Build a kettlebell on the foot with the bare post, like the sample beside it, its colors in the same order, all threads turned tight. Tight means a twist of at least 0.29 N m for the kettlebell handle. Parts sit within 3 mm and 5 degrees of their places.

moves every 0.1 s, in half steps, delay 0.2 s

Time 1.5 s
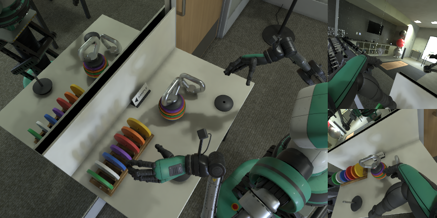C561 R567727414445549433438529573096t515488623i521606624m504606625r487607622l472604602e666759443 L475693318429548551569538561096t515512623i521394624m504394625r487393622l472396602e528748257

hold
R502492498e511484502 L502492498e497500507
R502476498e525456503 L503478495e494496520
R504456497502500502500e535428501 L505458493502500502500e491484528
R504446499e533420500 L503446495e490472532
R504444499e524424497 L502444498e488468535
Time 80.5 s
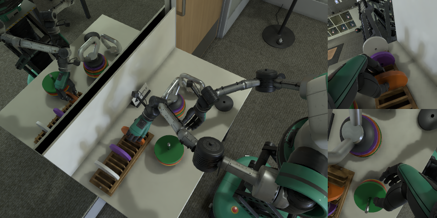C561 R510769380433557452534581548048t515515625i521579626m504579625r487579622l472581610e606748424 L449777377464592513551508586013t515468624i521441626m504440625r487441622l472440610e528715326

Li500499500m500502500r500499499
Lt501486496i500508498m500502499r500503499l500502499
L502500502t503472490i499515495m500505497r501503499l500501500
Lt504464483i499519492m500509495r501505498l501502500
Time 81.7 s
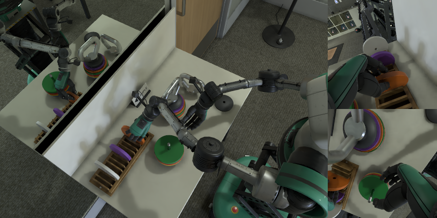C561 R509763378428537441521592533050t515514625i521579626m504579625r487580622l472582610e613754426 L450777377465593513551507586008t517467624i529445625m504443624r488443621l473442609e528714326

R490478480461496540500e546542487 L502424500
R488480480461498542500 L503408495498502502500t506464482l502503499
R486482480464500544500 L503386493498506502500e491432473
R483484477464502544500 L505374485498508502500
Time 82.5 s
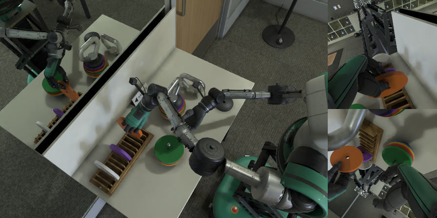C561 R502753371430465438468593483050t515514625i521579626m504579625r487580622l472582610e625769416 L450748375464592513556510583008t515467624i525444625m504444624r488444621l474444609e525697316

R479484474464510535500e490530406 L562388449500514500500t507466483i502520491r500502499l499500500e507438409
R481482477469510530500e485522401 L578400452500514500500e512446412
R486482480478508525500e483510424 L592412458500514500500i501522490r500501500e517454419
R491486485487504515500e485502456 L602430468500514500500e518466433
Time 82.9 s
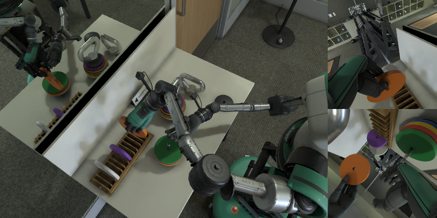C561 R497748366443430458441571462050t515514625i521579626m504579625r487580622l472582610e624776397 L460724364464592516564512576008t515466624i521442626m504444624r488445620l474444609e525681293

Re492500481 L609448483500514500500i497523489l500501500e517474450
R502494500498500502500 L607464498500512500500e513480471
R504498501 L596480510500510498500e512480490
L578490516i501521490m501508497l500501500e515472505
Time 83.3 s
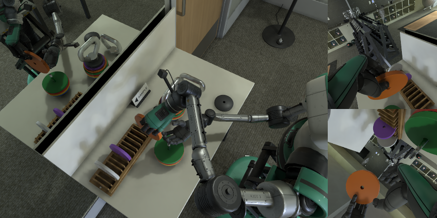C561 R495745363448422466434562458050t515514625i521579626m504579625r487580622l472582610e622776392 L478713358465592519570512570008t516466624i521443626m504444624r488444621l473444609e528676283

L559496519500504498500e515472513
L538494517i499523489m501507497e510480512
L518494509502502500500t504464483i493522489r500503499l500502499e503494507
Le502498500
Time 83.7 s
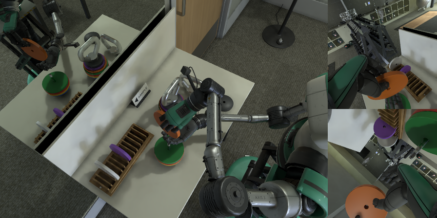C561 R495745364449421466434562458050t515514625i521579626m504579625r487580622l472582610e622776391 L495712361467592521574512566008t517468624i527445625m505444625r488444621l473444609e531671283

Lt506464483i499521490
L504490497500500500500
hold
hold
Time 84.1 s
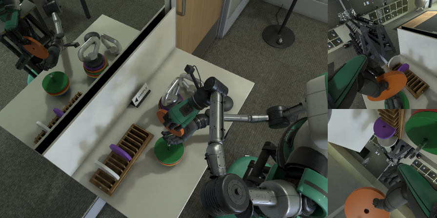C561 R495745364449421466434562458050t515514625i521579626m504579625r487580622l472582610e622776391 L495712362467592521574511566008t515466624i519443625m505444625r488445621l473446608e531671283

L508488500
hold
hold
hold
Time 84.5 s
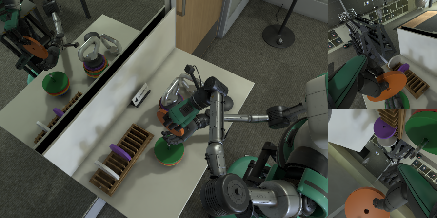C561 R495745364449421466434562458050t515514625i521579626m504579625r487580622l472582610e622776391 L496712362467592521575511566008t515466624i519443626m505444625r488445621l473446608e531671283

R502494502505498503500t500504500i500498500m500498500r500498500e494494511 L504496497
R499488506510494508500t500509500i500492500m500493500r500493500l500494500e488490521 L504504497
R498484509514492511500t500513500i500488500m500488500r500488500l500490500e481486528 L504510499
R498484511515492513500t500512500i500487500m500488500r500488500l500490500e479486518 L504512499
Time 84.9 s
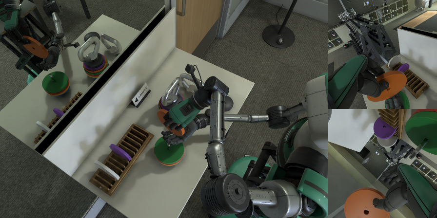C561 R495745364450421464433562459046t515516625i521578626m504578625r487579622l472582610e621775393 L496713362467592521575511566008t515466624i519443626m505444625r488445621l473446608e531671283

R498484509514492511500t500512500i500487500m500488500r500487500l500490500e481488510 L504506499
R499486506512494510500t501504499i500496499m500499500r500493500l500491500e485490505 L504502499
Rt502513495i499493497m500499498 L506498497
Rt503524489i499485494m500497497
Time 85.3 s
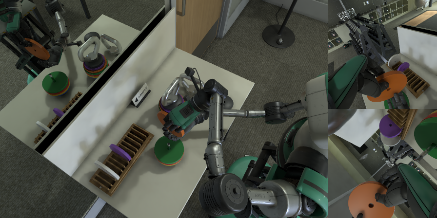C561 R495742365458422454431560460020t515530625i521565626m504564626r487565622l472570610e618773396 L496716362467592521575511566008t515466624i519443626m505444625r488445621l473446608e530672284

Rt503529487i499481493m500493497
R502498500502500500500t503526488 L504492499
R504498501505500495500t503527488i499478492m500492498r500497499l500498499 L502492498503500495500
R507496503510502488500t503528488r500496499l500497499 L499492494507500493500
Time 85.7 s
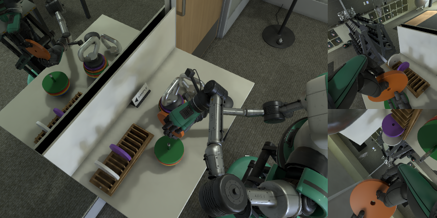C561 R495742366461422452430560461013t516536622i521565625m504563624r487562622l472564610e617773396 L496717362467592521575511566008t515466624i519442626m505443625r488445621l473446609e530672283

R509494504513502481500i500478492r501494498 L496492489510500488500
R511494504516502479500t503528487 L493496487513500485500t506467484i500523489
R513496504520502476500 L491500485515500483500
R513498506521504472500 L489502484517500481500
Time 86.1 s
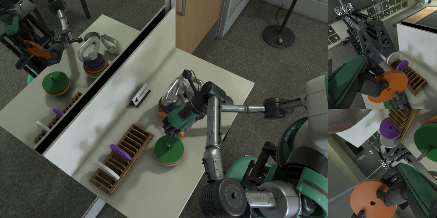C561 R496742366454429447435568465012t516536623i521564625m504562624r487560621l472561609e619771406 L495717361473593526575503566008t515465624i519441626m505443625r488445621l473446609e529675279

R515498505523504469500 L489508484518500478500i497525488
R516500507524504467500 L486514482520498478500
R516504507526504465500t502527487m501492496r500495498 L486522480520498478500e500528457
R513506506528506464500 L486528480522500475500e500532459
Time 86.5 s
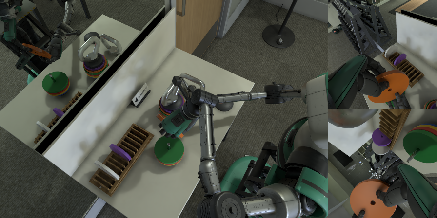C561 R498743367441447439449583478012t516536623i522564625m504562624r488560622l472561609e621762424 L492720358487592538574484565008t516465624i521441626m505443625r488445621l473445609e528680271

R513510506530506464500 L486536480521500473500e500536459
R513512506529506462500 L486542480523500473500e503536461
R511516504529506462500 L486550480521500473500
R511520502529506462500t501526488 L488556482521500473500
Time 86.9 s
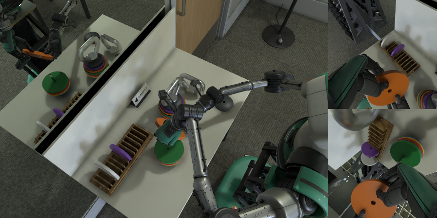C561 R500746368429476434471596496011t516536623i522564625m505561624r487559621l472561609e618753430 L489728355504585552570460560008t516464624i519441626m505443625r488445621l472445609e528688262

R511522502530508464500 L489558484521498473500t504469485i501526488m500509496l502502499
R511526502530508466500 L491564483521498473500
R508526500530506466500 L491568485520500476500
R506528499528506468500 L493568487518500476500
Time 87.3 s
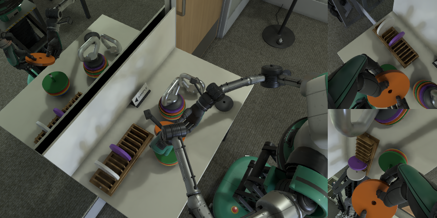C561 R501753369424508436497599517012t516536623i522564625m505561624r487559621l472561609e611746430 L487740353519573565560438551008t517464624i520440626m504442626r488445621l473444609e529696256

R506530497527506470500t501526488i498477491l501499500e460480471 L493568487516500479500t502469485m500509495l501502499
R506530497525506473500e462492462 L496568489514500479500
R506528497521504473500e464494462 L498564490513500481500
R504524497520504478500e467492466 L498558492511500484500
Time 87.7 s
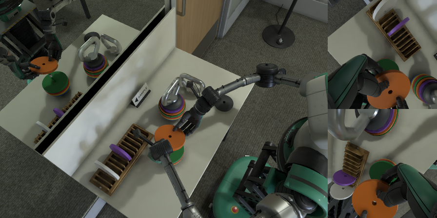C561 R502761369426536443518592534012t516536623i520565625m505562624r487559621l472561609e603743425 L485755352531559575549423541008t517464623i520440626m504443626r488445621l474444609e529703253

R502520498519504480500e472492471 L499550494508500488500t501470486i499528487l500501500
R504516497515504485500e477490476 L499540494504500491500
R504508499508502490500t501525489m500491496 L501524496501498496500i499526488
hold
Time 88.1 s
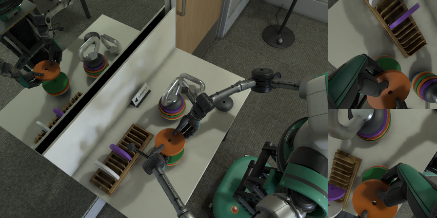C561 R502767368431553450532583545012t515536623i520565625m505562624r487559621l472561609e598742419 L485766351538547579539414532008t518464623i521439627m504443626r488444621l474443609e529708254

hold
Lt500471486i499529486m501510495r500502499l500503499
R504494501502500500500
R502494502504500499500 L502500498496500503500
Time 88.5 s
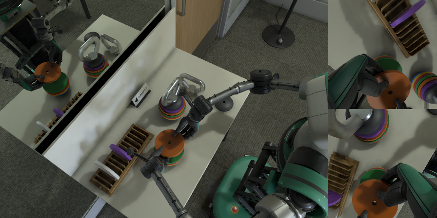C561 R502769368432555452534582546012t515536623i520565625m504562624r487559621l472561609e597741419 L485768351538545581537413531009t517464623i521439626m504442626r488444621l473443609e529708254

R500496502 L500502498498500502500
R499498504506500501500 L498504500500500502500
R499500504 L496506501500500502500t499471487i500528487l502502499
R501502504t500525489l500498500 L498508500
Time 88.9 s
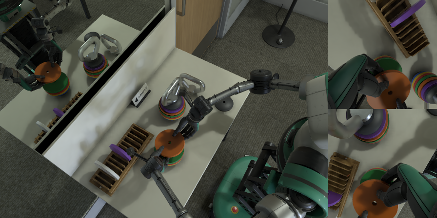C561 R502769368432556452534581547012t515536623i519565625m504561624r487559621l472561609e597741418 L484769351538544581537412530008t517464623i519439626m504442626r488444621l473444609e529708254

R502502502504500499500 L500508500
R504504501 L502508498496500503500
R504504501 L504508497
R504504501 L504508497
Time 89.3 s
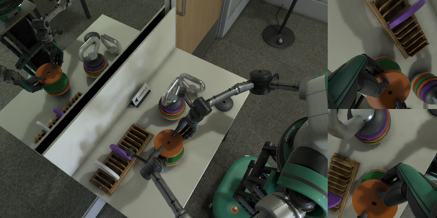C561 R501771369432557453533580549012t515536623i519565625m504561624r487559621l471560609e597742418 L483771351539543582538412529009t517464623i521439626m504442626r487444621l474443609e528709254

R504504501 L504506497
R504502501t500524490 L504506497t498471487l500502499
R504500501 L504504497
R504498501
